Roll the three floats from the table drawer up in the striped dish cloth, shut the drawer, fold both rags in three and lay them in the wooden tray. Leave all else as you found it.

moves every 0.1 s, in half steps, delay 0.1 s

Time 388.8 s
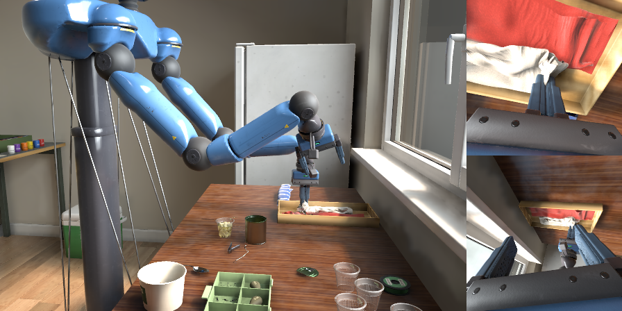C510 R568552523537577552407534515094e478541514 L568605596500600500400500505005e493544620

L509506500499502498500
L509508500499502494500
L508508499499502487500
L508508499500500480500
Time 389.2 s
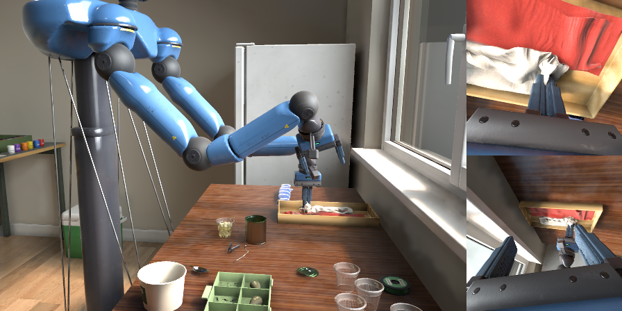C510 R568552523537577552407534515094e478541514 L570607596501600500400501507005e493544620

L508508499499500474500
L506508499498500475500
L504508500498500477500
L504508498498500477500
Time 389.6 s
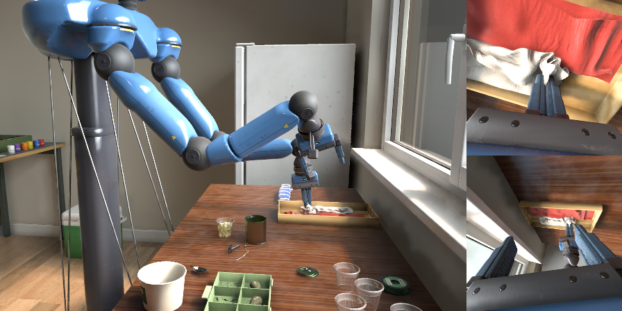C510 R568552523537577552407534515094e478541514 L572607596520598499402520507005e484552622

L502510499498502477500
L500510500499502478500
L498508501498500481500
L498508501498500486500
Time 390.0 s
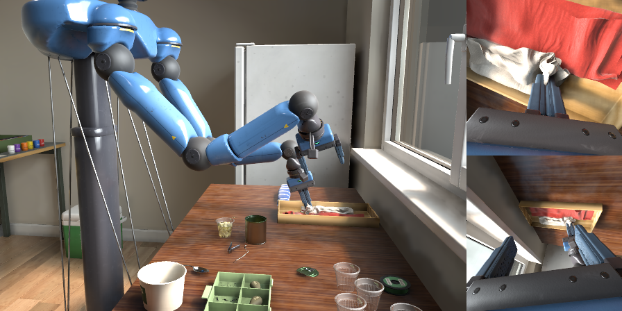C510 R568552523537577552407534515094e478541514 L573607596535594498407535507005e477556624

L498508501499502487500
L498508501500502491500
L498508501501500493500
hold
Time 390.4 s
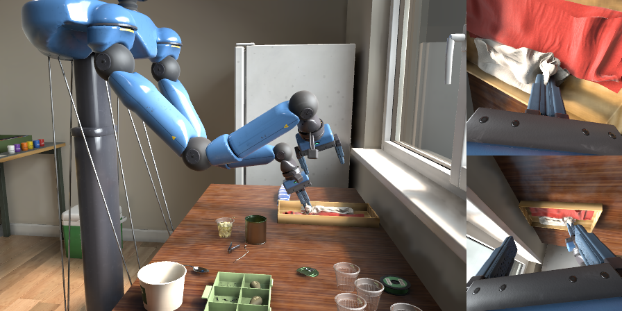C510 R568552523537577552407534515094e478541514 L572607596544590497411544508005e471560625

hold
hold
L500506500501500506500
L498502501501498513500
